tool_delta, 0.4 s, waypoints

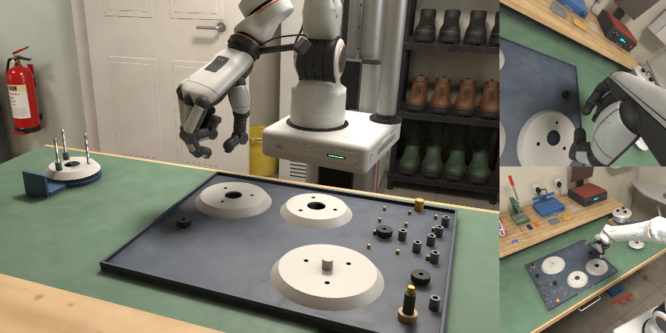R -62 336 916, -2 100 0, -75 -2 -66, 16, tips 24 40 155, 25 93 157, 9 62 106, -14 57 94, -30 55 84. Base. Camera 1263, 0 36 93, 100 0 0

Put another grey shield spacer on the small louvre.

R634443523501501491500t500500500i500500500m500500500r500501499l500500500
